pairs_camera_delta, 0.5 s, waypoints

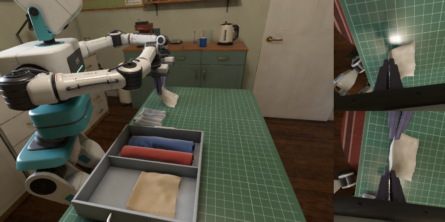R -42 -109 1048, 11 74 66, 97 5 -22, 4. L -20 -163 1138, 2 95 31, 97 5 -22, 3. Base. Camera 508, -5 -86 -50

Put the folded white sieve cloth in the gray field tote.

R: position x=+38 y=-73 z=-101 rotation rx=-0.8 ry=-1.8 rz=-3.3 grip=+1 | L: position x=+31 y=-73 z=-100 rotation rx=-0.4 ry=-2.2 rz=-3.5 grip=+1 | base forward=+0 left=+0 turn_left=+0.0
